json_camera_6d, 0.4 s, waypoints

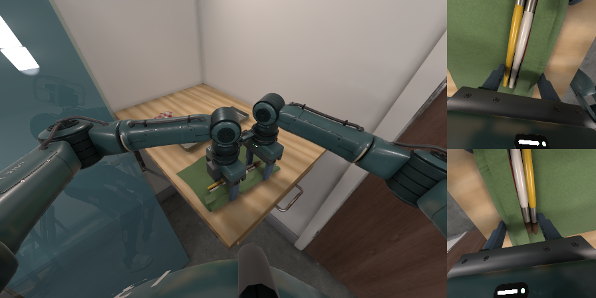R 107 62 550, 0 75 67, -58 -54 61, 65. L 4 108 498, 0 75 66, 57 54 -62, 66. Base. Head 8 42. Camera 1251, 0 -74 -67
{"right": {"position": [0.107, 0.062, 0.550], "rotation": [-0.814, 0.387, -0.433, -0.581, -0.542, 0.607], "gripper": 0.065}, "left": {"position": [0.004, 0.108, 0.498], "rotation": [0.824, -0.378, 0.422, 0.567, 0.544, -0.618], "gripper": 0.066}, "base": [0.000, 0.000, 0.000], "head": [0.139, 0.731]}

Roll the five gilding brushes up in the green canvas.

{"right": {"position": [0.108, 0.064, 0.549], "rotation": [-0.814, 0.387, -0.433, -0.581, -0.542, 0.607], "gripper": 0.062}, "left": {"position": [0.006, 0.109, 0.497], "rotation": [0.823, -0.379, 0.424, 0.568, 0.544, -0.617], "gripper": 0.063}, "base": [0.000, 0.000, 0.000], "head": [0.139, 0.731]}
